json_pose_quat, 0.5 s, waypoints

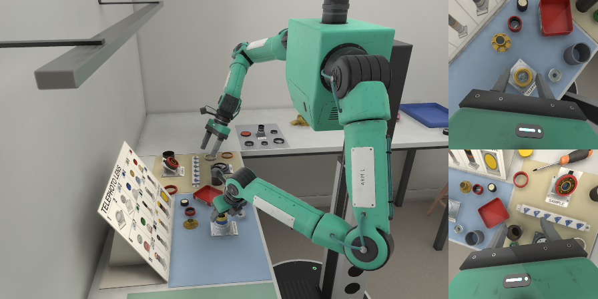R 430 -231 143, 44 21 -87, 43 -90 0, 73. L 407 104 65, 26 -45 -86, -86 -50 0, 56. Base. Camera 482 1045 776, -8 -89 -44, -100 10 -1
{"right": {"position": [0.430, -0.231, 0.143], "rotation": [0.058, -0.944, -0.211, -0.248], "gripper": 0.073}, "left": {"position": [0.407, 0.104, 0.065], "rotation": [0.134, 0.836, -0.480, 0.230], "gripper": 0.056}, "base": [0.000, 0.000, 0.000]}

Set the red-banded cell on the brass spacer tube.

{"right": {"position": [0.430, -0.230, 0.143]}, "left": {"position": [0.425, 0.095, 0.097], "rotation": [0.175, 0.799, -0.504, 0.277], "gripper": 0.060}}
